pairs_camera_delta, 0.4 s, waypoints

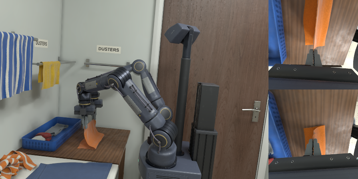R -264 186 1639, 0 99 13, 100 1 -9, 2. L -282 211 1436, -1 99 13, 100 2 -8, 2. Base. Camera 552, 8 -99 -13

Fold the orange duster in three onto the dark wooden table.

R: position x=-28 y=+17 z=+4 rotation rx=+0.1 ry=+0.2 rz=-1.8 grip=-1 | L: position x=-28 y=+18 z=+5 rotation rx=+0.0 ry=+0.3 rz=-2.0 grip=-2 | base forward=+0 left=+0 turn_left=+0.0
